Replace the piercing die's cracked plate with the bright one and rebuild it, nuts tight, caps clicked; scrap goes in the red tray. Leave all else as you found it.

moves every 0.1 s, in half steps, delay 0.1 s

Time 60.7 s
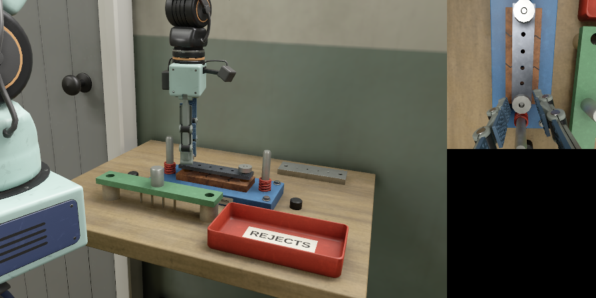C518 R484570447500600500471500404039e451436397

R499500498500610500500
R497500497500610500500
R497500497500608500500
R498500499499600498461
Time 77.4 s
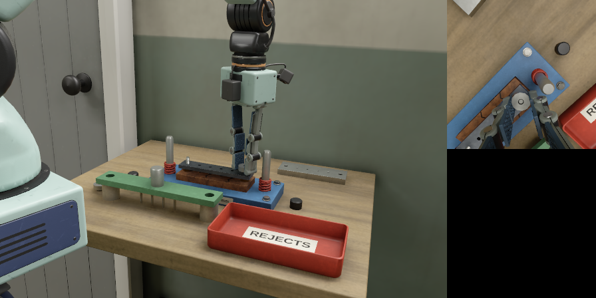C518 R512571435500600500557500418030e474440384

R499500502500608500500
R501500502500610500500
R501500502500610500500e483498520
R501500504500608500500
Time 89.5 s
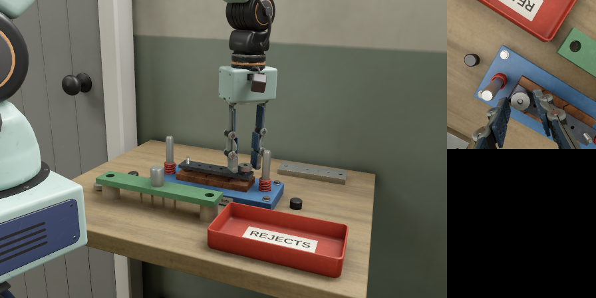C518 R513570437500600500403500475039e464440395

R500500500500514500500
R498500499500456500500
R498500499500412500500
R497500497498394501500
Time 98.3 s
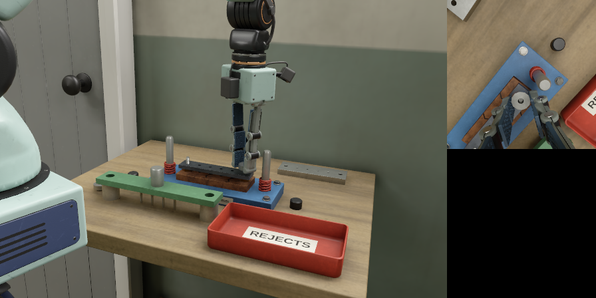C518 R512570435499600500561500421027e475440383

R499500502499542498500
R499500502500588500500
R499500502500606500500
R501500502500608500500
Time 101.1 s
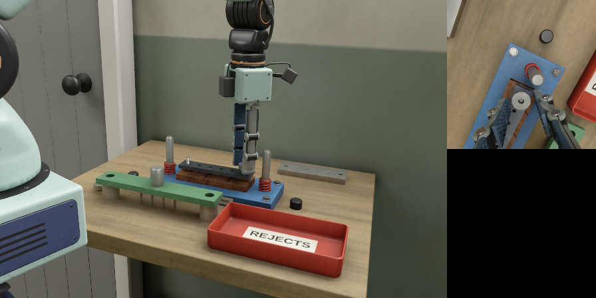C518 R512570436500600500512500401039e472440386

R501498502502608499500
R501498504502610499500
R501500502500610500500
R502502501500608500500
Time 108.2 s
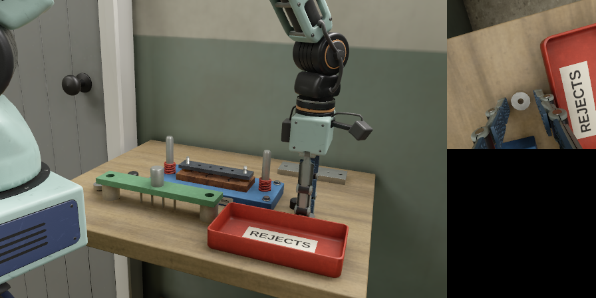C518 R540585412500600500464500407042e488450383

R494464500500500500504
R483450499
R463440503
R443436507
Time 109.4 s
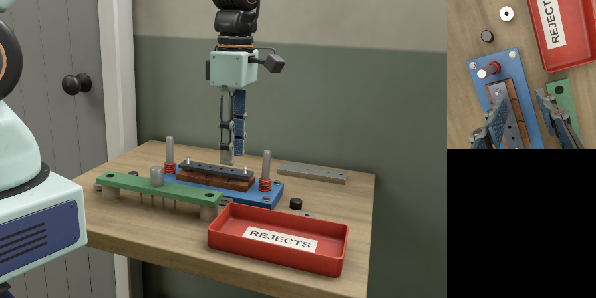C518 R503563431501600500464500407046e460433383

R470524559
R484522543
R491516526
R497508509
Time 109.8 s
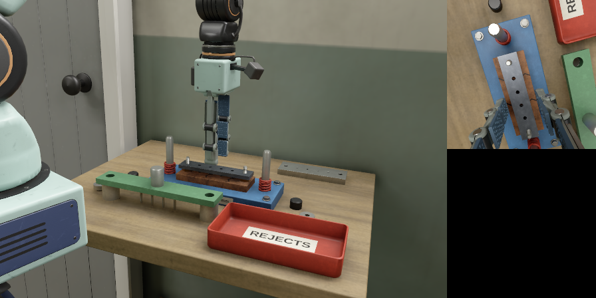C518 R498568441500600499464499407046e462436390

hold
hold
hold
R502510499
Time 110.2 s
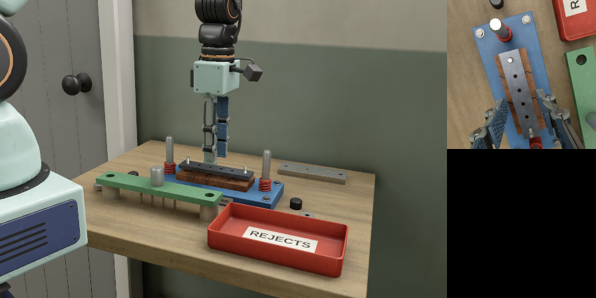C518 R498568441500600500464500407046e462436390

R502522499
R502522499
R500518500
R500512500
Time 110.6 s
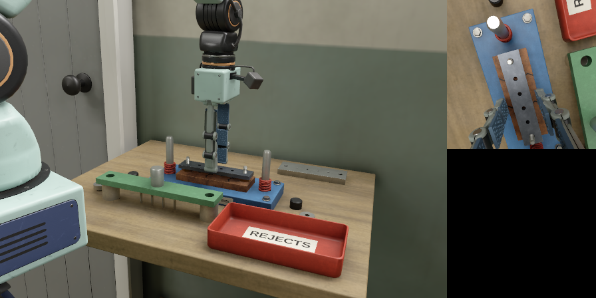C518 R498573441500600500464500407046e464438392

R500508500
hold
hold
R500500500500500500460
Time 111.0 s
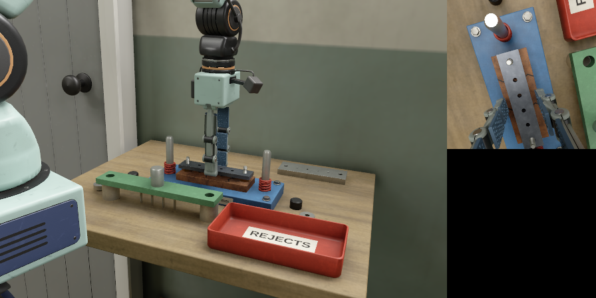C518 R498574441500600500464500407046e465439392

R500500500500500500460
R500500500500500500460
R500500500500500500467
hold
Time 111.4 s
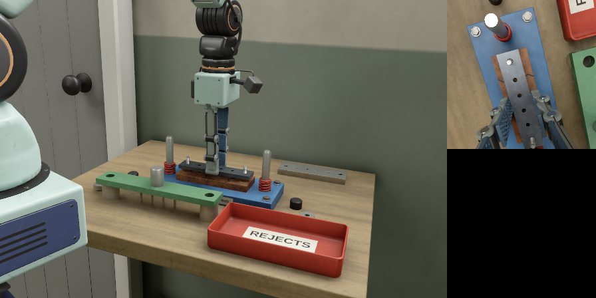C518 R498574441500600500464500407032e465439392

hold
hold
hold
R500488500
R500474500
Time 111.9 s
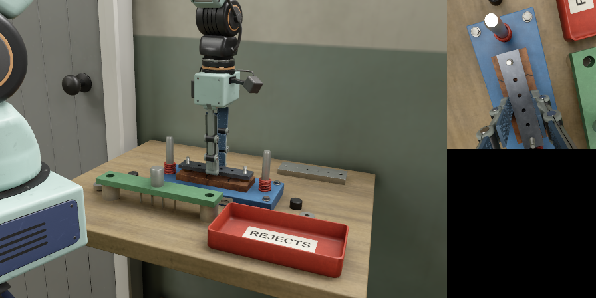C518 R498573441500600500464500407032e464438392

R500460500
R501452504
R510464526
R520484552
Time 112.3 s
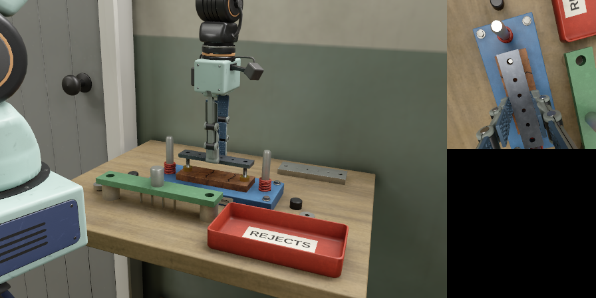C518 R499565442500600500464500407032e461436390

R525516570
R527540577
R526558572
R522564560
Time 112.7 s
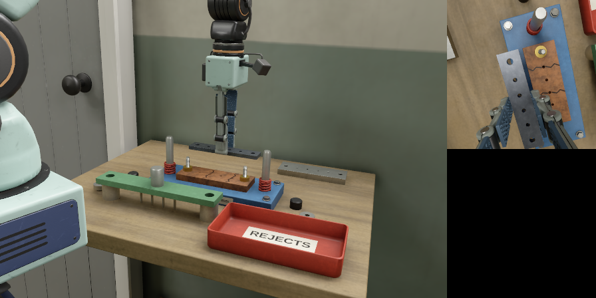C518 R504570457499600499464499407032e469446402

R516562539
R508554519e524534524
R502540506
R501524502
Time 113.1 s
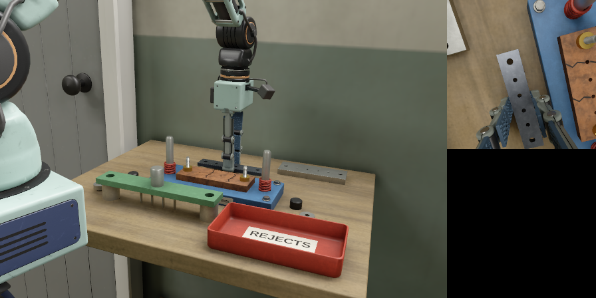C518 R507583465500600499464499407032e474455409

R498510501
hold
hold
R500504500500500500514
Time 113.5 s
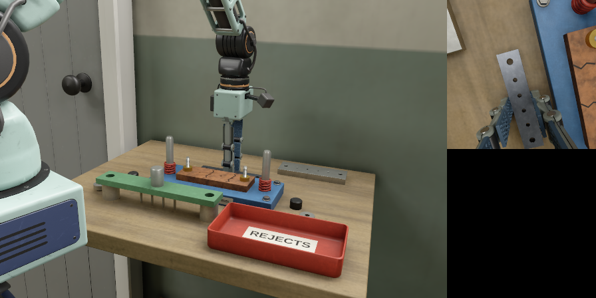C518 R507585465500600500464500407032e474455410

hold
hold
hold
hold
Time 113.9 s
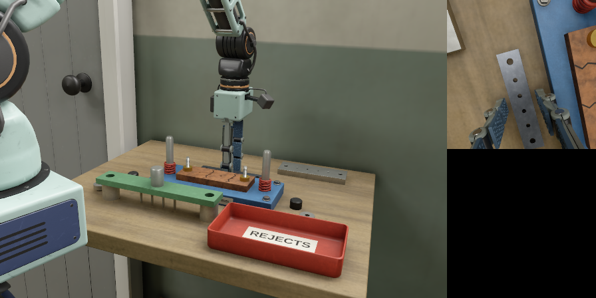C518 R507586465500600500464500407046e475456410

hold
R500492500
R500478500
R498462494500500500490
R500446487
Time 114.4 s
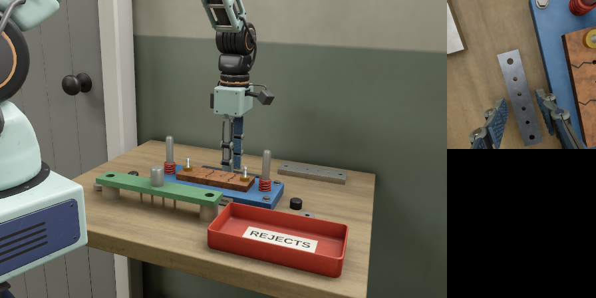C518 R507581465500600500464500407046e473453408

R495440468
R485440442
R464454427
R439476431
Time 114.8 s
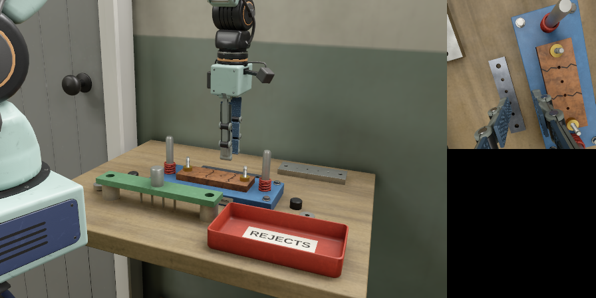C518 R503569453500600500464501407036e467442397

R426494449
R423504473
R431510494
R449512503
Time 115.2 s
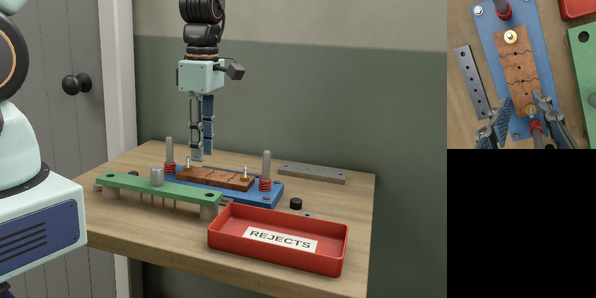C518 R487569446501600500464501407036e458436393

R468508505
hold
R498502501
hold
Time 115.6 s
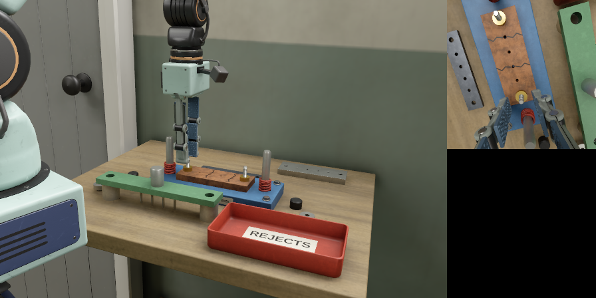C518 R483570447500600500464500407036e456436393

hold
R500510500
R502522499
R502522499
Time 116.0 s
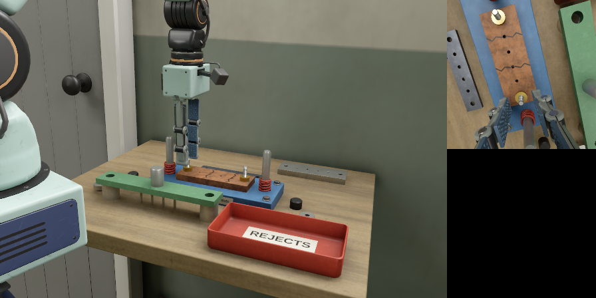C518 R483573447500600500464500407036e457437395

R502516499
R499512498
R500508500
hold
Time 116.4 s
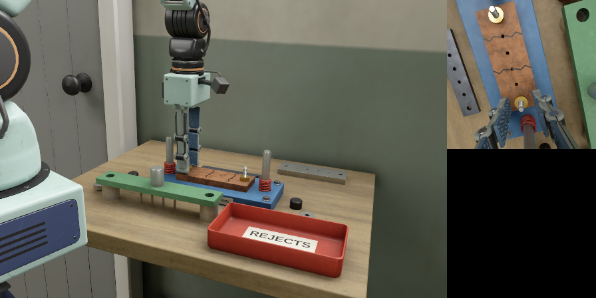C518 R483576447500600500464500407036e459438396

hold
R500500500500500500464
hold
hold
hold
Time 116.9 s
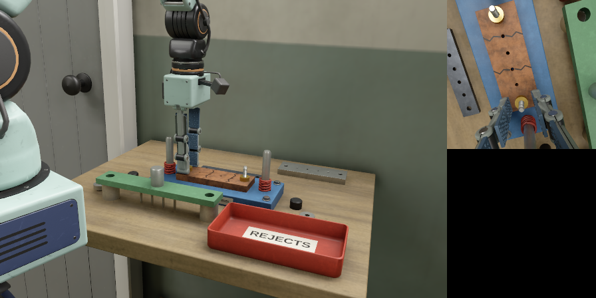C518 R483576447500600500464500407025e459438397

hold
hold
hold
hold
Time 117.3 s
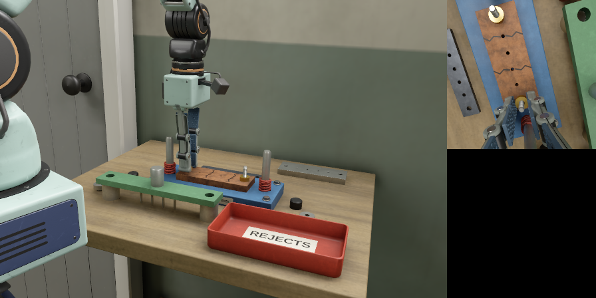C518 R483576447500600500464500407019e459438397

R500492500
R500484500
R500476500
R500470500
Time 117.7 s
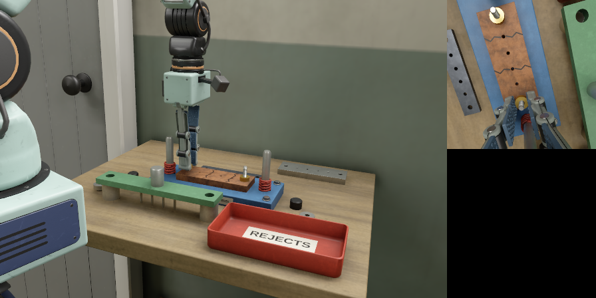C518 R483573447500600500464500407019e457437395

R500462500
R498454499
R488444493500502500500
R473440487500504500500
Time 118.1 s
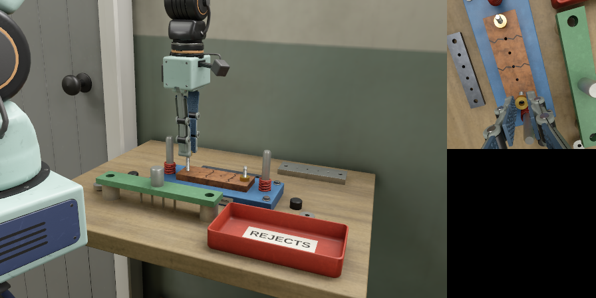C518 R483564447500600500463500407019e453433389

R451444483500508500500
R432460483498508501500
R425496493498508501500
R428534505501508502500
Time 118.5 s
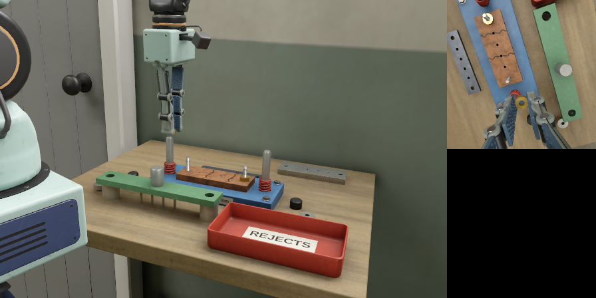C518 R471554443501600500459500409019e444428381

R443564513501508502500
R456578513501508502500e522522554
R471586513501508502500e527530561
R480586510502508501500e522534565
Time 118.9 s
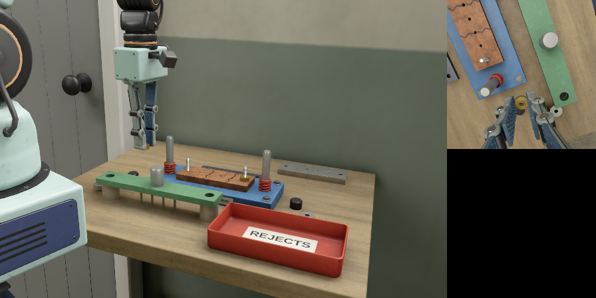C518 R459568446500600499453500412019e447433392

R490572507502508499500e515530556
R497556503502506499500
R498540501
R499526498500502500500
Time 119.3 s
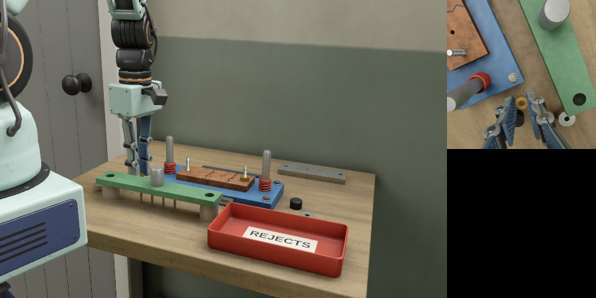C518 R457584447500600500448500414019e450439402

R499512498
hold
hold
R500502500500500500517
hold
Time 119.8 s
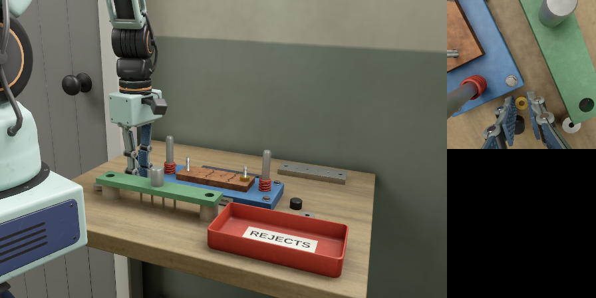C518 R457585447500600500448500415019e450439404

hold
hold
hold
hold
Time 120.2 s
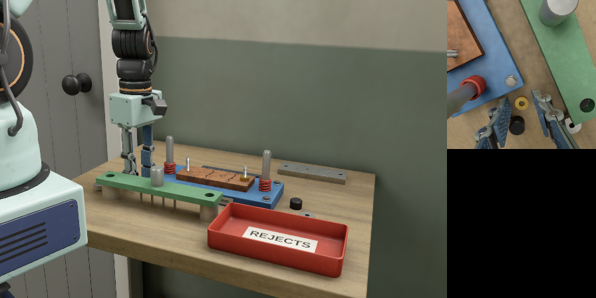C518 R457586447500600500448500415036e450439404

R500492500
R500480500
R502462501500498500500
R506446505
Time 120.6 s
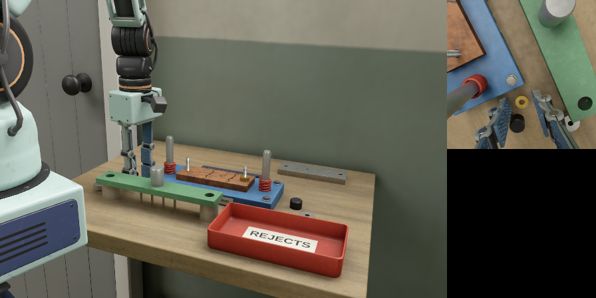C518 R457583447500600500448500415036e449437400

R516430512500496500500
R529418519
R540412523500496500500
R549416525498494501500
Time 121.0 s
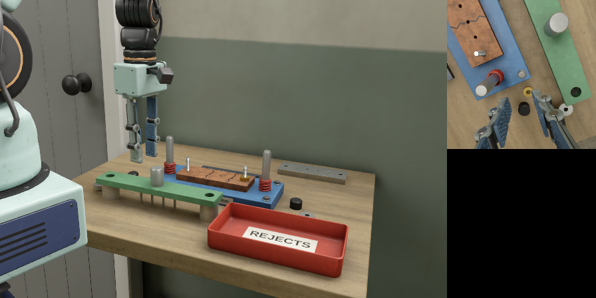C518 R462566450500600501450501413036e447432390

R560422526
R570428523500496500500
R580440516500494500500
R587452505
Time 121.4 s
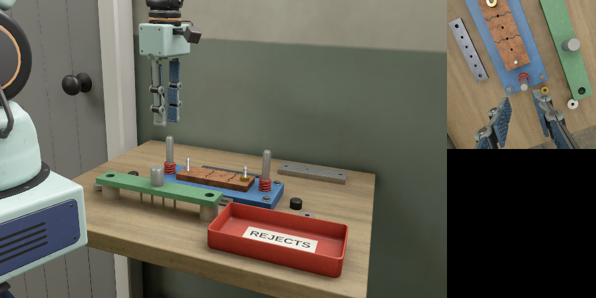C518 R475549455500600501454500411036e449431386

R594472493499496498500
R596492477499496498500
R588514465500496500500
R580536455500496500500
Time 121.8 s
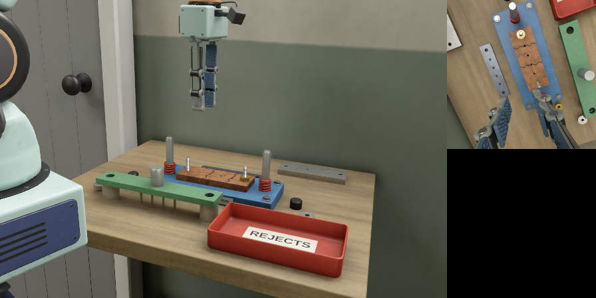C518 R496544452500600500457500410036e456433387

R568554448499494498500
R555566446499494498500
R540570452499496498500e539516499
R528572460500496500500e539518503
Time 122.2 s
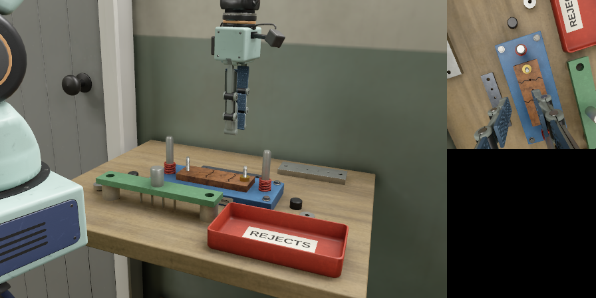C518 R510557441500600500460500408036e465436387

R517562474500496500500e530518510
R509550487499496498500
R503530495
R499514498
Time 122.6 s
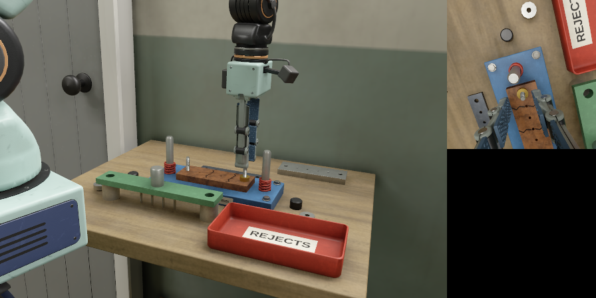C518 R513570436500600500463500407036e470440389

hold
hold
R499510498500498500500
R499520498
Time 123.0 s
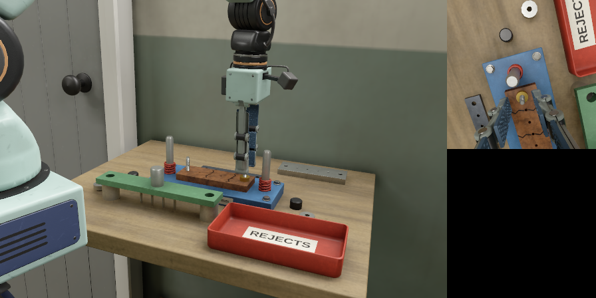C518 R513571436500600500463500407036e470440389

R501522498
R500518500
R500512500
R500506500
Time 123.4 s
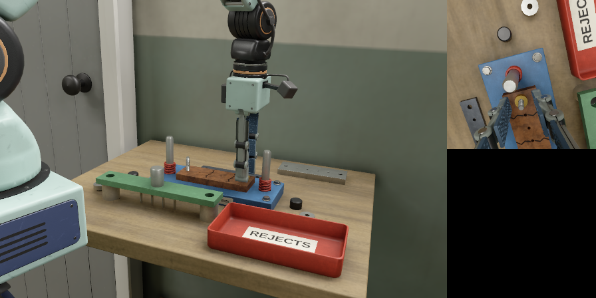C518 R513575436500600500464500407036e472442391

R500502500
hold
R500500500500500500464
hold
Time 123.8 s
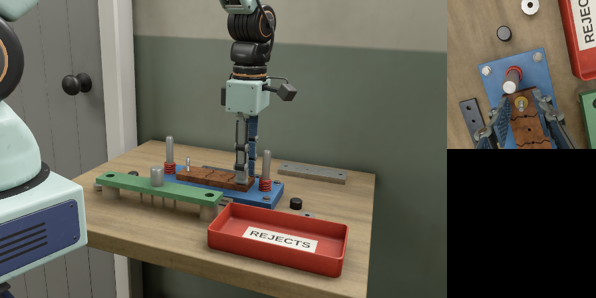C518 R513576436500600500464500407033e472442391

hold
hold
hold
hold
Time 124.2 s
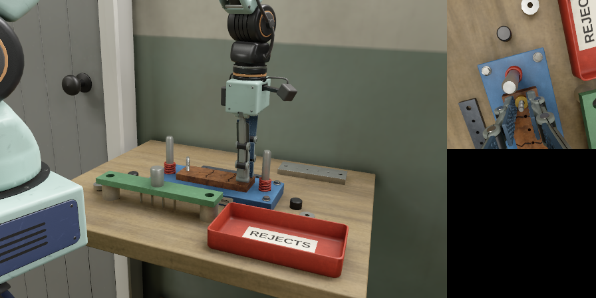C518 R513576436500600500464500407019e472442391

hold
hold
R500492500
R500484500
R500476500
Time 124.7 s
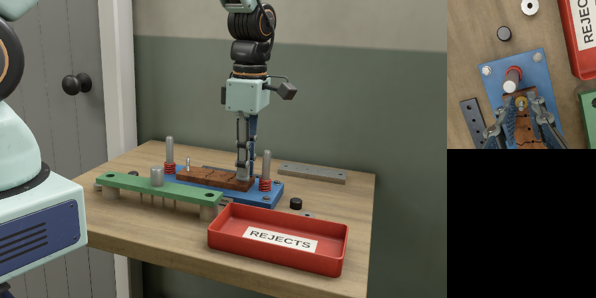C518 R513574436500600500464500407019e471441390

R500470500
R500462500
R501456496
R498460471
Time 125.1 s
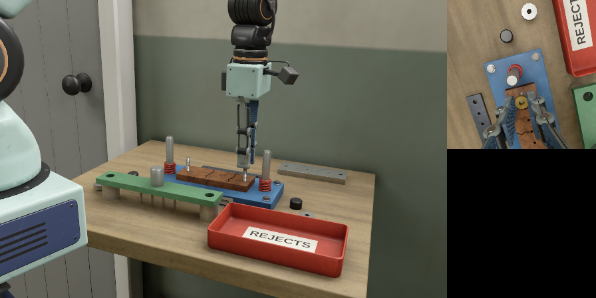C518 R513566435500600500464500407019e467438387

R496470445
R511486426
R531504422
R550530439
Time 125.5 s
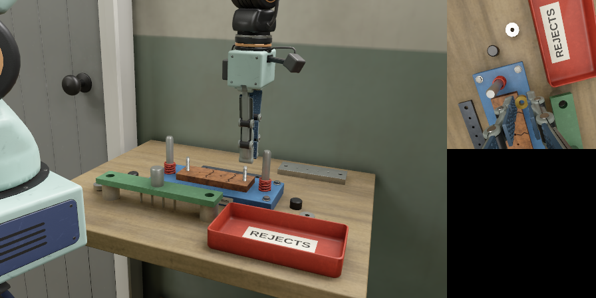C518 R516562421500600500464500407019e465434379

R561550461
R561566482
R550572493
R534568500
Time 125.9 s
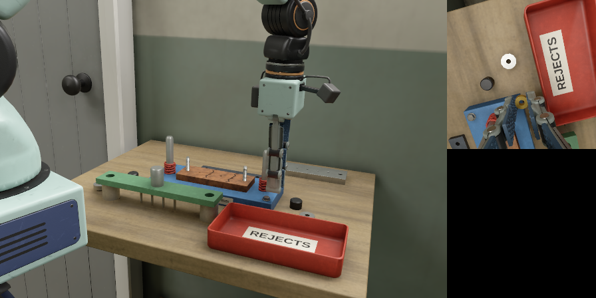C518 R528576415499600500464499407019e478442382

R517556501
R504540501
R501526502e516512499
R500512500e509506495
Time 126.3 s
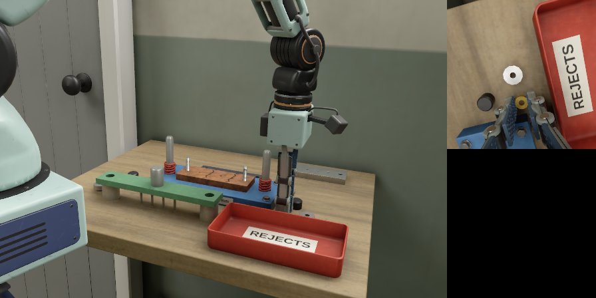C518 R531585415500600500464500407019e484447385

Re502502499
hold
hold
R500504500500500500517
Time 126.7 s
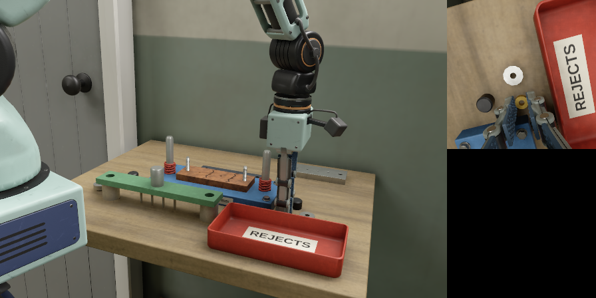C518 R531585415500600500464500407019e484447384

hold
hold
hold
hold
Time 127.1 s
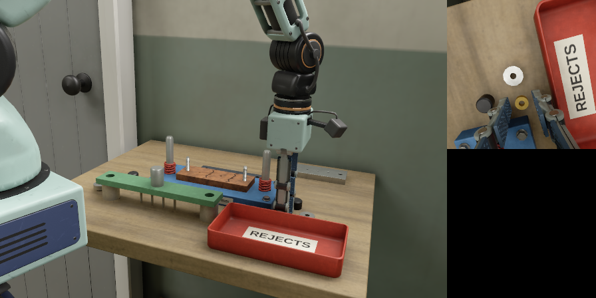C518 R531586415500600500464500407036e484448385

hold
R500492500
R500480500
R499460502500500500536
R498440507
